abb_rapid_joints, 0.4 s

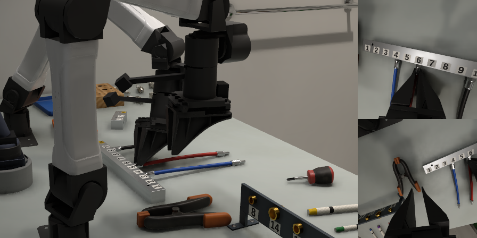R joints 19 -1 106 76 90 23, 267 -210 920, -2 0 -100, 8 100 0, 21. L joints 43 31 93 54 68 50, 264 -24 826, -23 -30 -93, -13 95 -27, 10. Camera -97 -1124 1278, 36 88 -30, 93 -37 2
T_ROB_R: MoveAbsJ [18.8,-0.7,105.8,75.8,89.6,23.3], vmax, fine, tool0;
T_ROB_R: g_MoveTo 20.9;
T_ROB_L: MoveAbsJ [43.4,30.5,93.3,54.1,68.0,49.6], vmax, fine, tool0;
T_ROB_L: g_MoveTo 10.0;

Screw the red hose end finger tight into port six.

T_ROB_R: g_MoveTo 21.0;
T_ROB_L: MoveAbsJ [36.0,20.4,120.8,16.4,47.4,46.3], vmax, fine, tool0;
T_ROB_L: g_MoveTo 0.0;
